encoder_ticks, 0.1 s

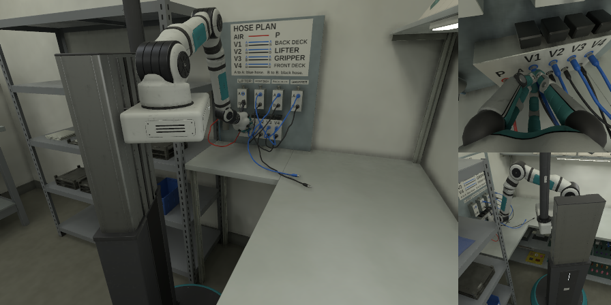R joints -72 63 99 28 -47 134, 356 644 146, 58 68 -45, 22 -66 -72, 3, tips 0 -3 146, 8 1 151, 8 10 147, -9 10 146, -8 0 151. Torso joints 895. Base. Camera 224 -713 530, 1 93 -37, 100 -2 -2
1227,2762,3172,2366,1516,3577,3,0,-3,146,8,1,151,8,10,147,-9,10,146,-8,0,151,895,0,0,2048

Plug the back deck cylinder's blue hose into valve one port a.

1230,2771,3150,2369,1527,3570,52,0,33,111,-49,16,87,-21,-28,96,20,-27,96,49,14,87,895,0,0,2048
